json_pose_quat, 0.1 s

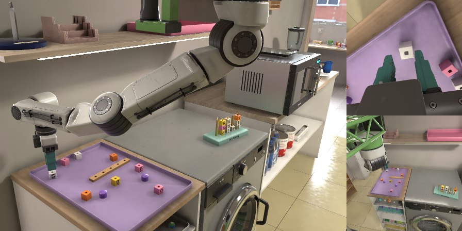R 871 267 64, 0 0 -100, 94 -33 0, 33. Base. Camera -82 703 624, 62 -70 -35, -75 -67 3
{"arm": {"position": [0.871, 0.267, 0.064], "rotation": [0.001, -0.815, -0.579, 0.001], "gripper": 0.033}, "base": [0.000, 0.000, 0.000]}

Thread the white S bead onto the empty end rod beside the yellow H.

{"arm": {"position": [0.872, 0.264, 0.041], "rotation": [0.001, -0.818, -0.575, 0.001]}}
